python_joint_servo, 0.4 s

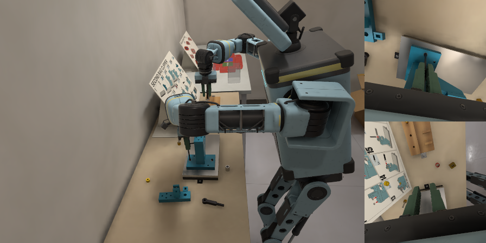R joints 99 72 -86 123 -90 92 -39, 368 -338 221, 0 0 -100, -100 0 0, 21. L joints 107 10 -111 88 -81 71 -103, 436 10 131, -6 0 -100, 4 -100 -1, 5. Torso joints 500. Base. Camera 244 966 851, 18 -84 -52, -98 -14 -11
right.servo_j([1.734, 1.249, -1.498, 2.144, -1.567, 1.610, -0.673])
right.gripper.move(0.021)
left.servo_j([1.861, 0.178, -1.935, 1.540, -1.407, 1.246, -1.790])
left.gripper.move(0.005)
torso.move(0.500)
base.move(0.000, 0.000, 0.000)

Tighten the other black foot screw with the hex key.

right.servo_j([1.734, 1.251, -1.497, 2.148, -1.567, 1.610, -0.671])
left.servo_j([1.875, 0.185, -1.927, 1.548, -1.396, 1.253, -1.700])
left.gripper.move(0.000)
